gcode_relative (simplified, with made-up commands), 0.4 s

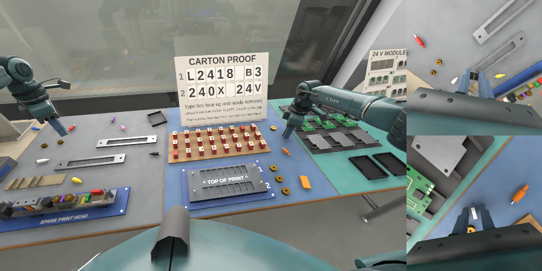R 553 -444 819, 0 0 -100, -82 57 0, 26. L 574 414 930, -1 1 -100, -80 -60 1, 19. Base. Head -8 45. Camera 110 -11 1305, 70 -10 -71, -14 -99 0

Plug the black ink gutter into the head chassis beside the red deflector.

T1 G91 G1 X-0.1 Y-0.1 Z0.3 A0.0 B0.1 C-0.1 S0.0
T2 G91 G1 X0.0 Y0.0 Z0.0 A0.0 B0.0 C0.0 S0.0
